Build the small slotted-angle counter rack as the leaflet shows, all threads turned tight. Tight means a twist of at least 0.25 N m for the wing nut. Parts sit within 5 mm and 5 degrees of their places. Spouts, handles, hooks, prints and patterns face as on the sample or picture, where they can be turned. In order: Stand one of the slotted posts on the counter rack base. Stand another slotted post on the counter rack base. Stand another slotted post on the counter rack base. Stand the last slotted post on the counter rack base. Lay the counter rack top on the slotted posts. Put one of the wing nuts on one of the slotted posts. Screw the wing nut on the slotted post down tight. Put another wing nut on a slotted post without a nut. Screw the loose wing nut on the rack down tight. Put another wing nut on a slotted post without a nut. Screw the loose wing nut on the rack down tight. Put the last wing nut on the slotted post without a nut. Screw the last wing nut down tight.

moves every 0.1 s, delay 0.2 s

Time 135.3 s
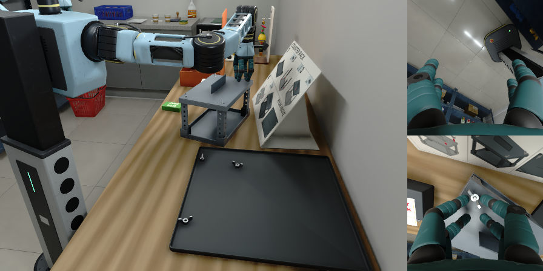C529 R537596533500600500510500401016t519484631i519516631m481516631r481484631e503557466 L354561590500600500553500415111t519566631i519434631m481434631r481566631e283532577

R504499509500565500500e501499511
R505499508500566500500
R507499506500566500500t500501500
R507499505500562500500
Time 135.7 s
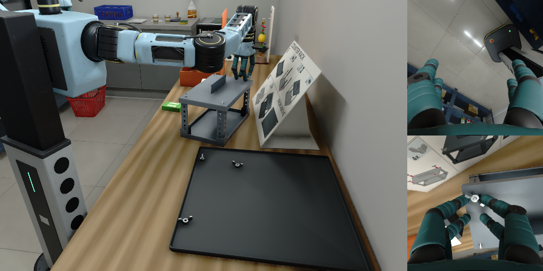C529 R538596536500600500448500415017t518483631i519516631m481516631r481484631e503558470 L354561590500600500553500415111t519566631i519434631m481434631r481566631e283532577

R505500503500544500500
hold
Ri500499499
hold
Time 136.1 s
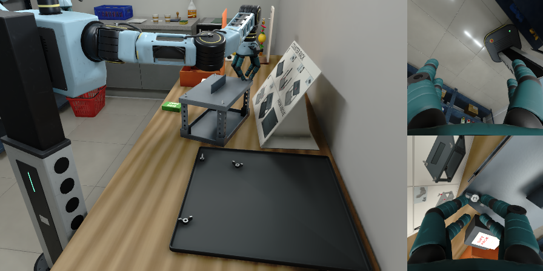C529 R541597538499600500404499472017t518484631i519516631m481516631r481484631e504558473 L354561590500600500553500415111t519566631i519434631m481434631r481566631e283532577

hold
R502499500500520500500
R505499500500540500500
R508499499500554500500
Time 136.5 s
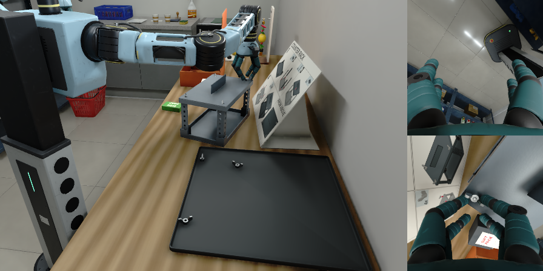C529 R541597538499600500403500475016t518484631i519516631m481516631r481484631e504558473 L354561590500600500553500415111t519566631i519434631m481434631r481566631e283532577

R508499497500558500500
R508499495500560500500i500499500
R507499495499557500500
R504499496499541500500
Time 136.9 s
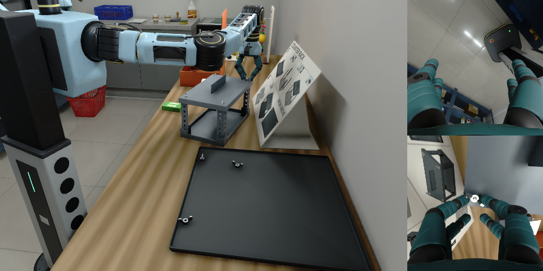C529 R544597538499600500407499536016t518484631i519516631m481516631r481484631e504558475 L354561590500600500553500415111t519566631i519434631m481434631r481566631e283532577

hold
Ri500499500
R499499499
Rt501501499
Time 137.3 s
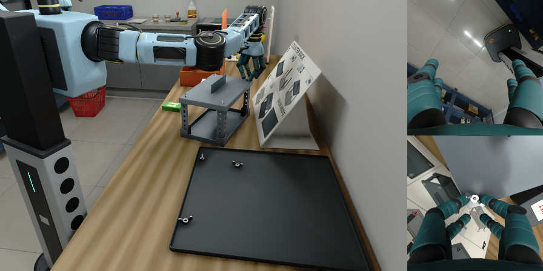C529 R545597537499600500431500572016t518484631i519516631m481516631r481484631e504558475 L354561590500600500553500415111t519566631i519434631m481434631r481566631e283532576

hold
R500499498500510500500
R501499495500529500500
R502499492500546500500t500501500
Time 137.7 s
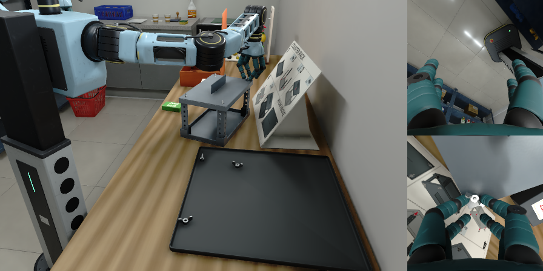C529 R545597537499600500431500573016t519484631i519516631m481516631r481484631e504558475 L354561590500600500553500415111t519566631i519434631m481434631r481566631e283532577

R502499491500555499500
R501499490500557499500
R500499490500558500500
R499499491500548500500
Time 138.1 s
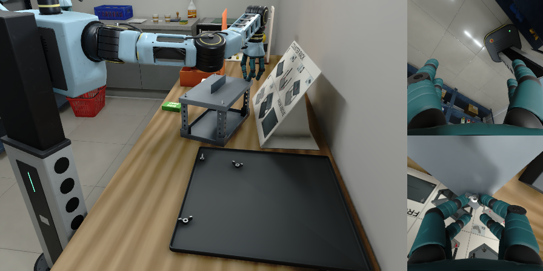C529 R546597535500600500476500597016t519484631i519516631m481516631r481484631e504559474 L354561590500600500553500415111t519566631i519434631m481434631r481566631e283532576

R498499494500530500500t499501500i500499500
R498499497
hold
hold
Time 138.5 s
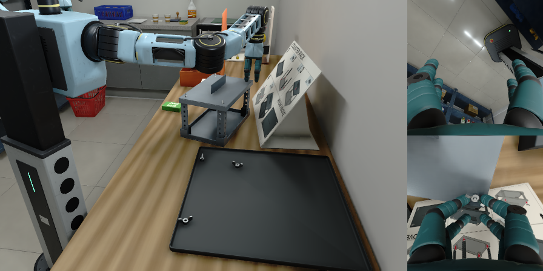C529 R546597533500600500526500597016t519484631i519516631m481516631r481484631e503559471 L354561590500600500553500415111t519566631i519434631m481434631r481566631e283532576

hold
R499497503500477500500
R499494507500454500500t501501500i500498499
R498491510500437500500t501500500
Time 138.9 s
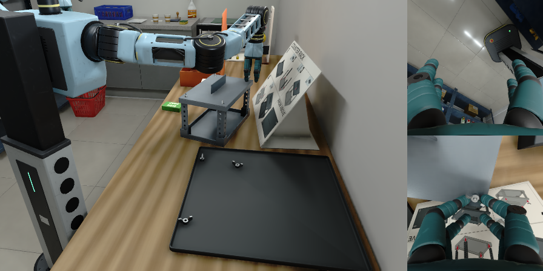C529 R546597533500600500526500597016t518484631i519517631m481516631r481484631e503559471 L354561590500600500553500415111t519566631i519434631m481434631r481566631e283532577

R497490510500431500500i500500499
R495489510500430500500t500499500i500501500
R493489508500430500500
R490491507501430500500e500495502
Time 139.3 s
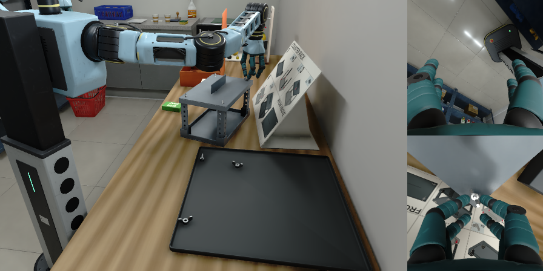C529 R546594536500600500457500590014t519485631i519515630m481516631r481484631e504558475 L354561590500600500553500415111t519566631i519434631m481434631r481566631e283532577

R489493505501429500500e500495499
R488496502500429500500
R488498500500429500500
R488499498500430500500
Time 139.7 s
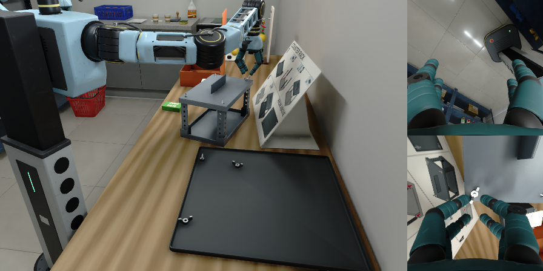C529 R544591538500600500408500539016t519484631i519516631m481516631r481484631e504557476 L354561590500600500553500415111t519566631i519434631m481434631r481566631e283532576

R489499496500430500500
R490499494500430500500
R491499492500429500500
R492500490501430500500
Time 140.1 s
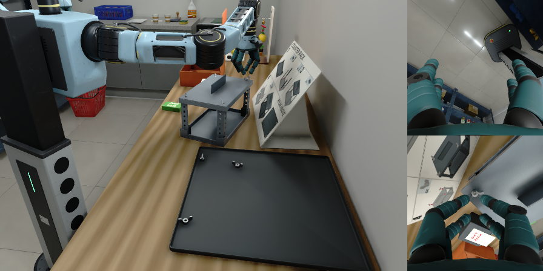C529 R540591538500600500414500449016t519484631i519516631m481516631r481484631e504556474 L354561590500600500553500415111t519566631i519434631m481434631r481566631e283532577

R494502489501430500500
R496508488500430500500
R498513489500434500500
R500514492
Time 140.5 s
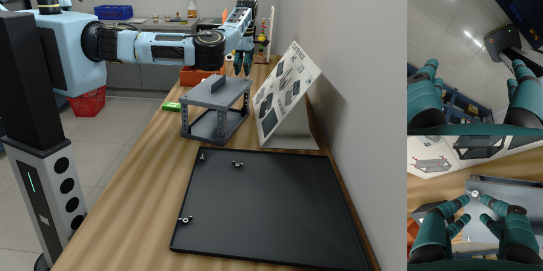C529 R537592535500600500479500402016t519484631i519516631m481516631r481484631e503556469 L354561590500600500553500415111t519566631i519434631m481434631r481566631e283532577

R499511498500488500500
R499506503500522500500
R499503507500546500500
R500500509500559500500
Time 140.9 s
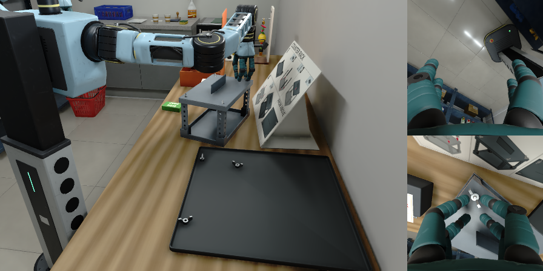C529 R537596533500600500521500402016t519484631i519516631m481516631r481484631e503557466 L354561590500600500553500415111t519566631i519434631m481434631r481566631e283532577

R502499509500564500500e502498512
R504499509500566500500e501499512
R505499508500566500500
R506499506500566500500
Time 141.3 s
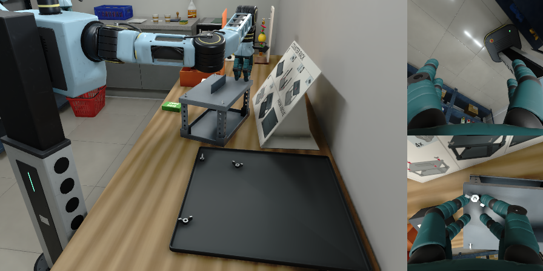C529 R538597536500600500456500410016t519484631i519516631m481516631r481484631e503558469 L354561590500600500553500415111t519566631i519434631m481434631r481566631e283532577

R507499505500562500500
R505499503500545500500
hold
hold
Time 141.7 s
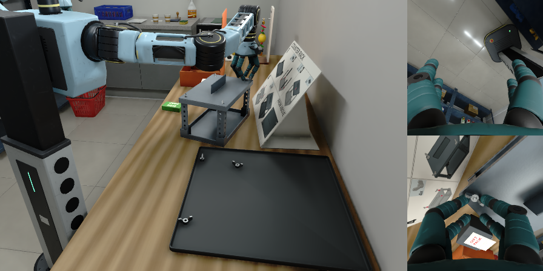C529 R540597538499600500407499464017t519484631i519516631m481516631r481484631e504558472 L354561590500600500553500415111t519566631i519434631m481434631r481566631e283532577

hold
hold
R502499499500519500500
R505499499500539500500t500501500
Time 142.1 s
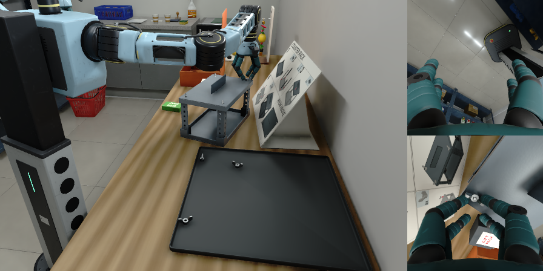C529 R541596539499600500403500477017t519484631i519516631m481516631r481484631e504558473 L354561590500600500553500415111t519566631i519434631m481434631r481566631e283532576

R508500499500554500500i500499501
R508500498500559500500
R508499496499560500500
R507499494499557500500i500499500
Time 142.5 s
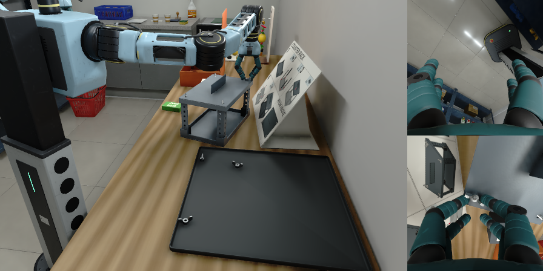C529 R543597539499600500402499520016t518484631i519516631m481516631r481484631e504558474 L354561590500600500553500415111t519566631i519434631m481434631r481566631e283532576

R504500495500540500500
R501500497500522499500
Ri500499499
R499499499
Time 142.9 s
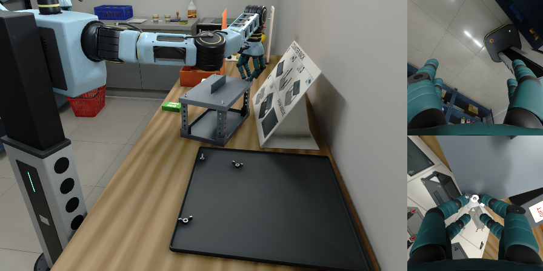C529 R545597537499600500430499571017t518484631i519516632m481516631r481484631e504558475 L354561590500600500553500415111t519566631i519434631m481434631r481566631e283532576

R499499499500500500500
Rt501502499
hold
R500499498500510500500
R501499496500528500500
R502499493500545500500i500498499
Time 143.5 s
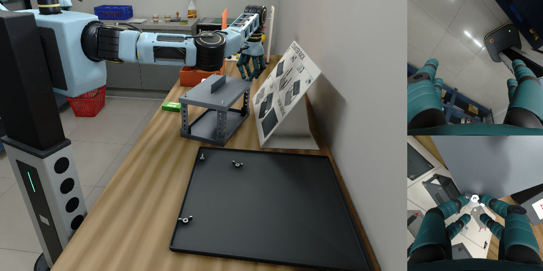C529 R545597537500600500432500573017t518484631i519516631m481516631r481484631e504558475 L354561590500600500553500415111t519566631i519434631m481434631r481566631e283532577

R502499491500554500500
R501499490500557500500
R499499490500558500500
R498499492500548500500
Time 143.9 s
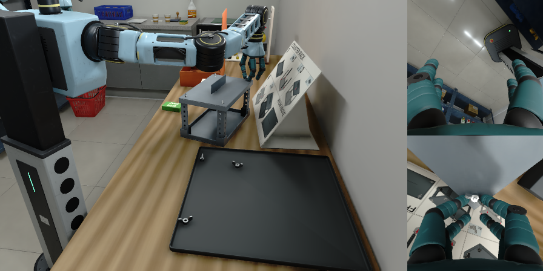C529 R546597535500600500468500595017t518484631i519517631m481516631r481484631e504559474 L354561590500600500553500415111t519566631i519434631m481434631r481566631e283532576

R498499495500530500500i500497499
hold
Rt502502500i500496499
R499499499
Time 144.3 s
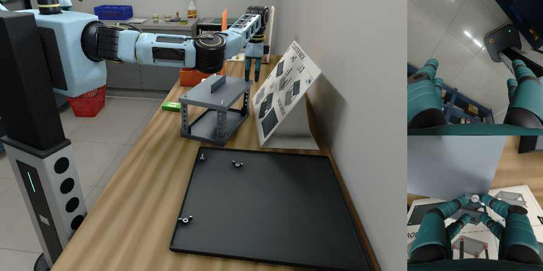C529 R546597533500600500523500597018t518483631i519518631m481516631r481484631e503559472 L354561590500600500553500415111t519566631i519434631m481434631r481566631e283532576

hold
R499499500500497500500t502503499i500495499
R499497503500478500500
R499494507500456500500
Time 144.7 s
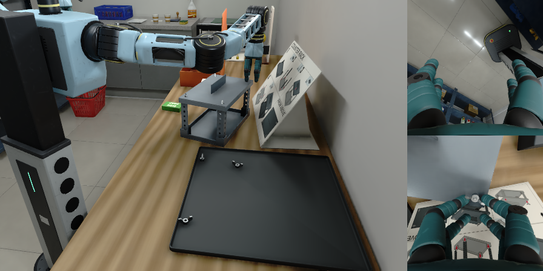C529 R546597533500600500526500597018t518483631i519518631m481516631r481484631e503559471 L354561590500600500553500415111t519566631i519434631m481434631r481566631e283532577

R498491509500440500500i500495499e501494511
R496489510500433500500i500496499
R494488509501431499500t499500500i500501500
R492489508501430500500t499498500
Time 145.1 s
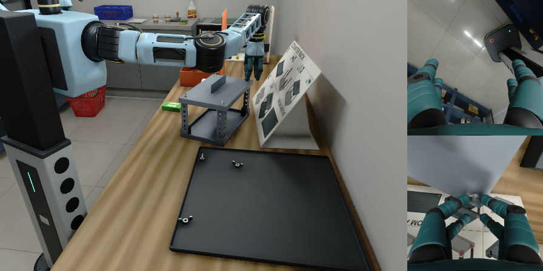C529 R547595534499600500486500599013t520485631i519514631m481516631r481484631e504558474 L354561590500600500553500415111t519566631i519434631m481434631r481566631e283532577

R491491507500429500500i500503500
R489494505500429500500i500502500
R488496503500429500500
R488498500501430500500
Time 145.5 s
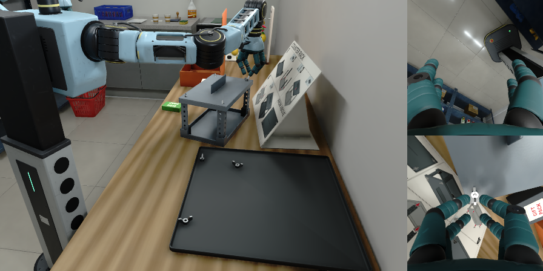C529 R545592538499600500418499557014t519485631i519515631m481516631r481484631e504557476 L354561590500600500553500415111t519566631i519434631m481434631r481566631e283532576

R488499498501430500500
R489499496500430500500
R489499494500430500500
R490500492500429500500
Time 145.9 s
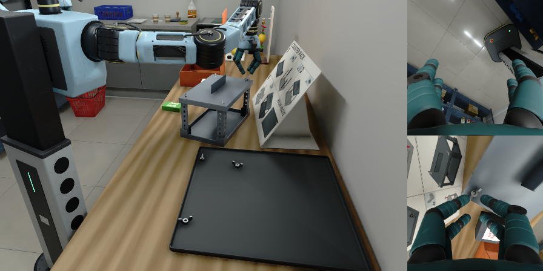C529 R541591538500600500403500478016t519484631i519516631m481516631r481484631e504556474 L353561590500600500553500415111t519566631i519434631m481434631r481566631e283532577

R493501490501429500500
R495502489501429500500
R497507488500430500500
R498512489500435500500
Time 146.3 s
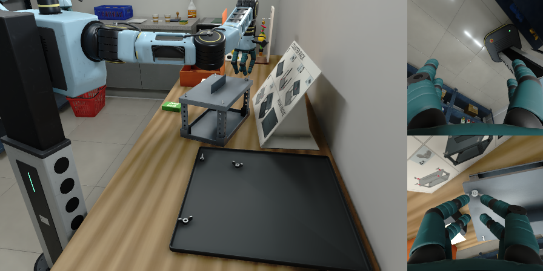C529 R538591537500600500442500418016t519484631i519516631m481516631r481484631e504556471 L354561590500600500553500415111t519566631i519434631m481434631r481566631e283532577

R499514492
R499512497500487500500
R499506502500519500500
R499502506500540500500
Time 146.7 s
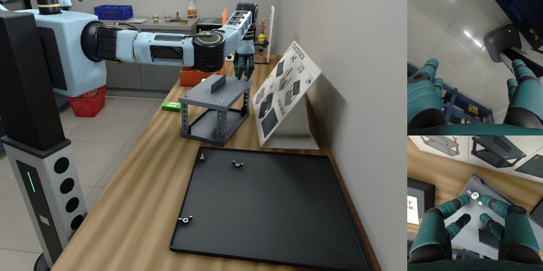C529 R537594533500600500517500402016t519484631i519516631m481516631r481484631e503557466 L354561590500600500553500415111t519566631i519434631m481434631r481566631e283532577

R499500508500551500500
R500500508500555500500e502498510
R502499508500556500500
R503499507500554500500t500501500
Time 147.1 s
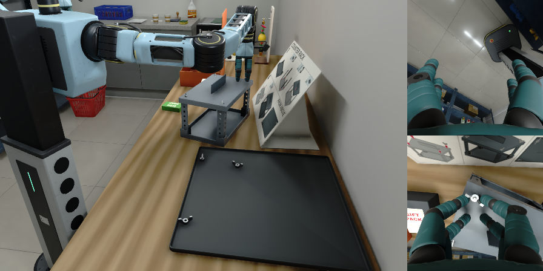C529 R537596534500600500497500400016t519484631i519516631m481516631r481484631e503557468 L354561590500600500553500415111t519566631i519434631m481434631r481566631e283532577

R502500505500539500500i500498500
hold
Rt502502500
Ri500497500
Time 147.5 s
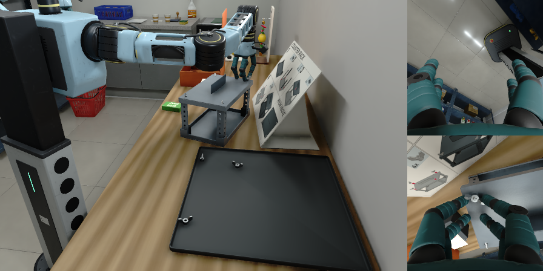C529 R539596537499600500435500424019t517483631i519518631m481516631r481484631e504557470 L354561590500600500553500415111t519566631i519434631m481434631r481566631e283532577

Rt502503500i500496500
hold
R499500501500510500500t503503500
R501500503500525500500i500495499
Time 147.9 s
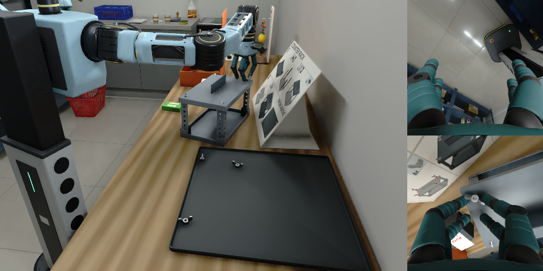C529 R539596537500600500431500428019t517483631i519518632m481516631r481484631e504557471 L354561590500600500553500415111t519566631i519434631m481434631r481566631e283532577

R502500503500530500500t503504499
R501500502500523500500t503504499i500495498
R500500501
Rt504504498i500494498
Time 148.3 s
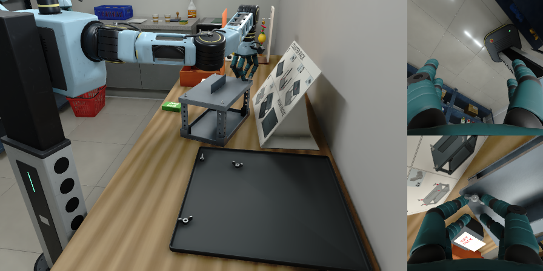C529 R539596538500600500418500443019t517483632i519518632m481516631r481484631e504557472 L354561590500600500553500415111t519566631i519434631m481434631r481566631e283532577

Rt504505498
Ri500493498
R499499499500500500500t504505498i500493497
R498498499500494500500i500492497
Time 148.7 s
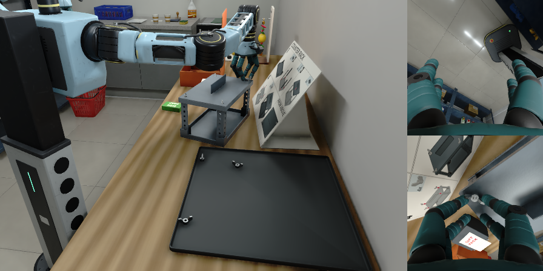C529 R540596538500600500413500450019t518483632i519518632m481516631r481484631e504557472 L354561590500600500553500415111t519566631i519434631m481434631r481566631e283532577

R496495498500480500500
R494490497500467500500t503505498
R493482495501457499500t502505498i500492497
R494476494501458499500t502504498i500492497
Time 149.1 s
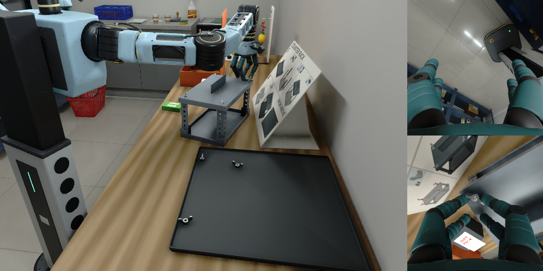C529 R539596538500600500422499438018t520484631i519518631m481516631r481484631e504557472 L354561590500600500553500415111t519566631i519434631m481434631r481566631e283532577

R495478495500472500500t499501500i500496499
R497484497t498497501i500503501
R499491499t497496502i500505502
R499496499500499500500i500505502
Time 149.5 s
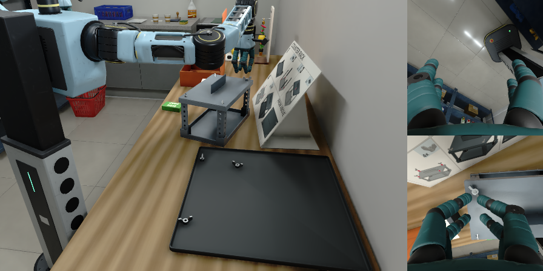C529 R537589536500600500454500411007t521488630i519511629m481516631r481484631e504556470 L353561590500600500553500415111t519566631i519434631m481434631r481566631e283532576

R499498499
hold
hold
hold
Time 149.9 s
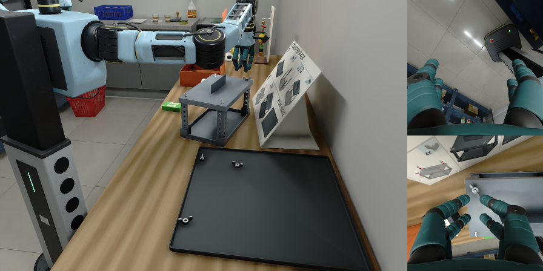C529 R537588536500600500456500410015t519484631i519515631m481516631r481484631e504555471 L354561590500600500553500415111t519566631i519434631m481434631r481566631e283532577

B501503494
B504509480
B507517464
B510523450
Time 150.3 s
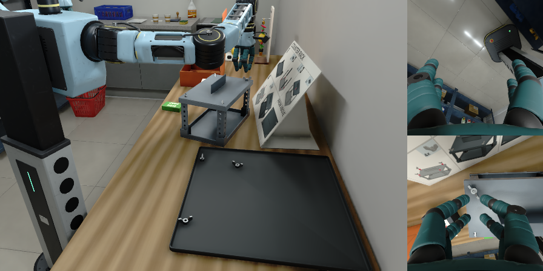C529 R538588534500600500455500411015t519484631i519516631m481516631r481484631e503555471 L354561591500600500552500415111t519566631i519434631m481434631r481566631e283532577

B512528439
B514531432
B515532430
B514531432
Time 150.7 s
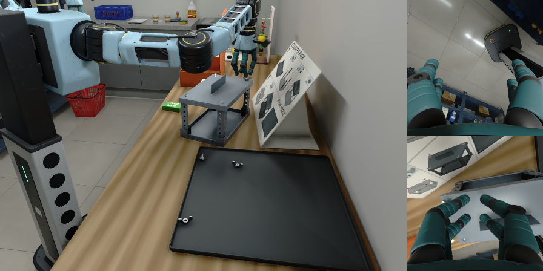C529 R536588518500600500441500419015t519484631i519516631m481516631r481484631e494555461 L364561602500600500538500408111t519566631i519434631m481434631r481566631e290532597

B512528438
B510523448
B508517461
B505511477
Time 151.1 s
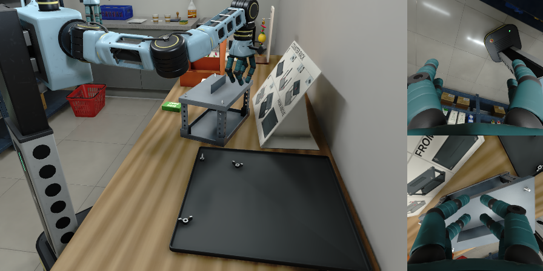C529 R530588498500600500427500432015t519484631i519516631m481516631r481484631e477555450 L378561614500600500520500402111t519566631i519434631m481434631r481566631e305532624

hold
hold
hold
hold
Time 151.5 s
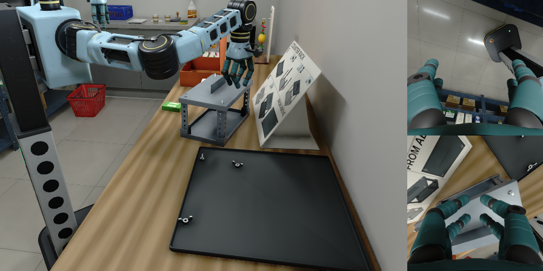C529 R528588492500600500423500437015t519484631i519516631m481516631r481484631e470555446 L383561617500600500514500401111t519566631i519434631m481434631r481566631e313532633

hold
hold
R490497490500503500500
R479495477500506500500
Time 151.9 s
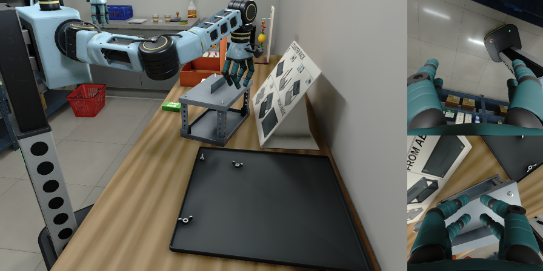C529 R528588492500600500423500436015t519484631i519516631m481516631r481484631e471555446 L383561616500600500514500401111t519566631i519434631m481434631r481566631e313532633

R467492461500510500500
R459492451500512500500
R454495446500513500500
R453501445500514501500
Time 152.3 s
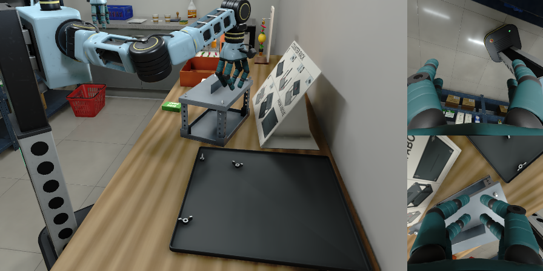C529 R523587486501600500419500441015t519484631i519516631m481516631r481484631e466554439 L383561617500600500514500401111t519566631i519434631m481434631r481566631e313532633

R455512448500514501500
R458525452500514501500e442486465
R464541459500514502500
R472553468500514501500
